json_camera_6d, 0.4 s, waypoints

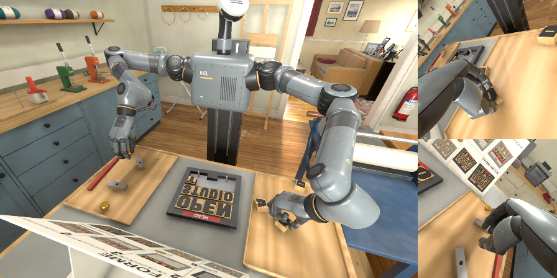R -294 50 688, -2 83 55, -21 53 -82, 18, tips 17 30 123, 25 64 125, 6 64 125, -13 40 67. L 226 240 556, -3 84 55, 61 45 -65, 29, tips 17 -24 123, 26 -70 125, 6 -69 125, -13 -40 62. Base. Camera 538, 2 -84 -55
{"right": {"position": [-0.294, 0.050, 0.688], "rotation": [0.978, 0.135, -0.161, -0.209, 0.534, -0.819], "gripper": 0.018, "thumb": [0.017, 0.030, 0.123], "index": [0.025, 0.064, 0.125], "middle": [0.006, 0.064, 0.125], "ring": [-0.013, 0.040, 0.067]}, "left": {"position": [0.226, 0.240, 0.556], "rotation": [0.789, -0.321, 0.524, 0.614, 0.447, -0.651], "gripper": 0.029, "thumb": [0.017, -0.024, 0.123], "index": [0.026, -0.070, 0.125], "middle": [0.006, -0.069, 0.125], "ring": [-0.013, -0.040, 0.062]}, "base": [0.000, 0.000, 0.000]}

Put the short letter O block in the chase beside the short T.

{"right": {"position": [-0.294, 0.051, 0.688], "rotation": [0.978, 0.133, -0.160, -0.207, 0.541, -0.815], "gripper": 0.018, "thumb": [0.017, 0.030, 0.123], "index": [0.025, 0.064, 0.125], "middle": [0.006, 0.064, 0.124], "ring": [-0.013, 0.040, 0.067]}, "left": {"position": [0.217, 0.201, 0.542], "rotation": [0.719, -0.366, 0.590, 0.694, 0.409, -0.592], "gripper": 0.015, "thumb": [0.019, -0.035, 0.120], "index": [0.025, -0.064, 0.123], "middle": [0.006, -0.064, 0.123], "ring": [-0.013, -0.040, 0.059]}, "base": [0.000, 0.000, 0.000]}
